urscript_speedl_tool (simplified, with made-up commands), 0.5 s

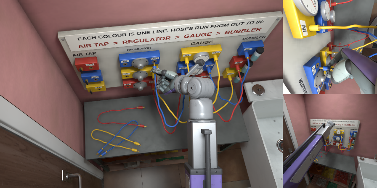R 54 839 457, -79 13 60, 17 99 2, 0, tips 12 38 121, 17 61 122, 7 33 70, -8 29 64, -17 31 56. Base. Camera 1277, 0 92 40, 100 0 0

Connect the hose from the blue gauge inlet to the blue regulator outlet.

speedl(in_tool([0.018, 0.013, 0.015, 0.00, 0.00, 0.00]), a=5)
rq_move(255)
set_thumb([0.000, 0.000, 0.000])
set_index([0.000, 0.000, 0.000])
set_middle([0.000, 0.000, 0.000])
set_ring([0.000, 0.000, 0.000])
set_little([0.000, 0.000, 0.000])
set_base([0.000, 0.000, 0.000])
